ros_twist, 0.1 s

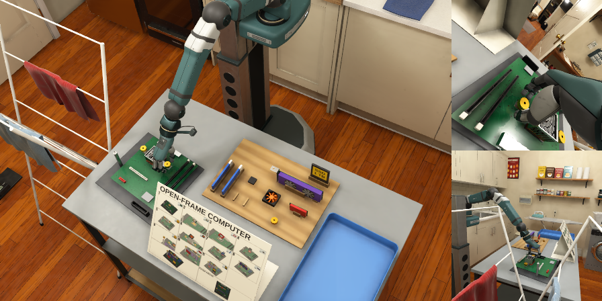R 2 -707 51, -1 0 -100, -9 -100 0, 37, tips 15 21 124, 24 72 125, 7 73 125. Base. Camera 846 -1330 1547, -38 43 -82, 83 55 -9

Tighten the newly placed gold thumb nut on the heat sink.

twist: {linear: {x: -0.050, y: -0.011, z: -0.002}, angular: {x: -0.01, y: -0.07, z: -0.15}}
gripper: {position: 0.036}
thumb: {thumb_x: 0.000, thumb_y: 0.000, thumb_z: 0.000}
index: {index_x: 0.000, index_y: 0.000, index_z: 0.000}
middle: {middle_x: 0.000, middle_y: 0.000, middle_z: 0.000}
cmd_vel: {linear: {x: 0.000, y: 0.000}, angular: {z: 0.00}}
